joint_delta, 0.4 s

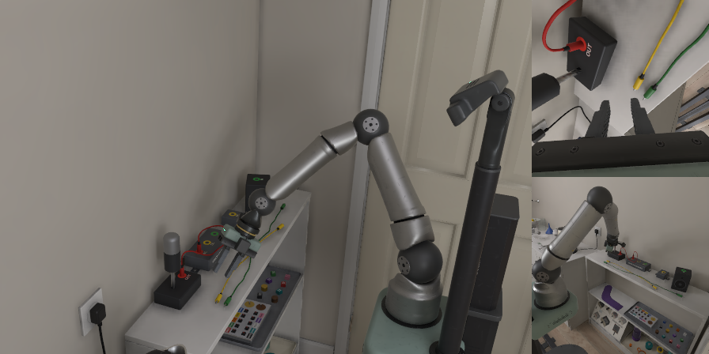R joints 44 35 58 117 -8 19 65, 559 117 95, 34 46 -82, -73 -42 -54, 29. Torso joints 488. Camera 10 1392 1069, 29 -85 -44, -94 -33 3

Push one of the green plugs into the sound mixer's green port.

R489525477475569585572500
